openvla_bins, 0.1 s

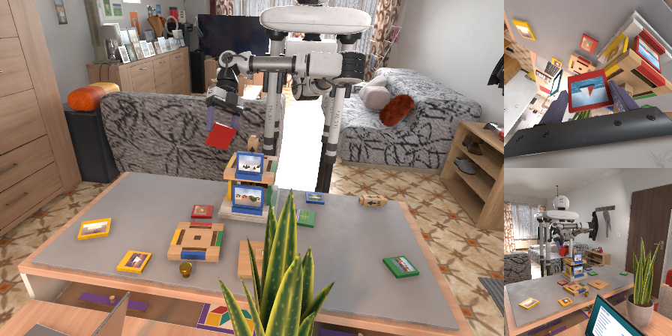R -93 -110 914, -11 98 -18, 76 20 62, 75. Base. Camera 568, 3 -89 -46

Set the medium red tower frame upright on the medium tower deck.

143 125 130 125 155 124 150 128 128 128
